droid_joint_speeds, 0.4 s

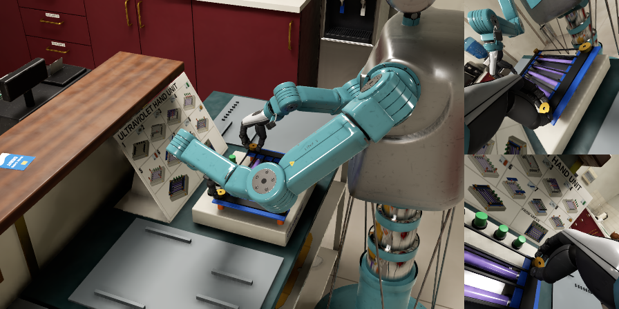R joints 30 6 -50 102 -10 -96 62, 459 -44 115, 1 1 -100, 97 -24 0, 20, tips 15 30 124, 24 64 125, 6 65 125. L joints 48 34 -45 74 88 -89 -86, 460 206 116, 0 0 -100, 34 94 0, 20, tips 16 -30 124, 24 -65 125, 6 -65 125. Torso joints 359. Base. Camera -67 1319 1070, 33 -76 -56, -92 -39 -2

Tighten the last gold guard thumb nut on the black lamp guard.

[0.26, 0.68, -0.09, 0.16, 1.42, 1.04, -1.54, 0.76, 0.003, -0.004, 0.000, 0.001, 0.006, 0.002, 0.002, 0.006, -0.002, -0.67, 0.42, 0.33, 1.03, -0.70, 1.05, 2.13, 0.77, 0.000, 0.006, 0.001, 0.000, -0.004, 0.001, 0.000, -0.006, -0.001, 0.000, 0.000, 0.000, 0.000]
